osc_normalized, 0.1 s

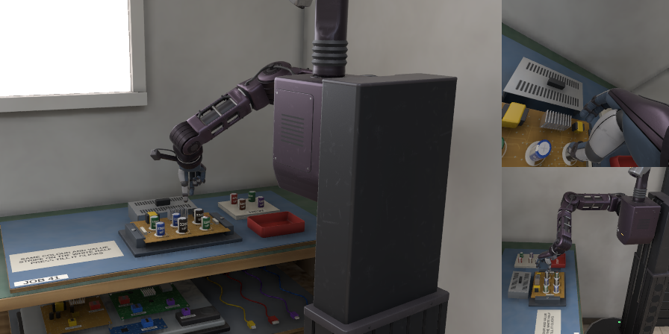R 540 36 118, 5 -1 -100, 79 -61 4, 39, tips 13 13 104, 20 65 105, 5 65 105, -8 33 55, -18 33 50. Base. Camera -791 756 566, 80 -55 -24, -57 -82 1

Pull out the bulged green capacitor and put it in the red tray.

[-0.116, -0.021, -0.002, 0.011, 0.017, -0.112, 0.02, 0.000, 0.000, 0.000, 0.000, 0.000, 0.000, 0.000, 0.000, 0.000, 0.000, 0.000, 0.000, 0.000, 0.000, 0.000, 0.000, 0.000, 0.000]
